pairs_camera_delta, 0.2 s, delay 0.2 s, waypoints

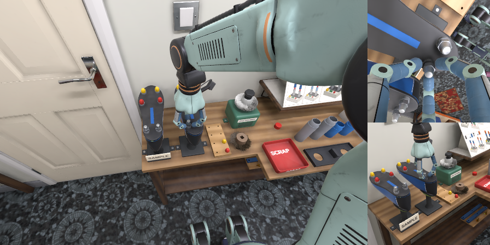R 17 -2 565, 1 61 79, 16 78 -61, 24, tips 0 -20 146, 17 10 146, -17 10 147. Base. Head -9 52. Camera 647, 0 -62 -79

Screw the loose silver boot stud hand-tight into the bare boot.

position x=+0 y=+0 z=+0 rotation rx=+0.0 ry=+0.1 rz=+0.2 grip=-24 thumb thumb_x=+0 thumb_y=+7 thumb_z=+0 index index_x=-7 index_y=-4 index_z=+0 middle middle_x=+7 middle_y=-4 middle_z=+0 | base forward=+0 left=+0 turn_left=+0.0
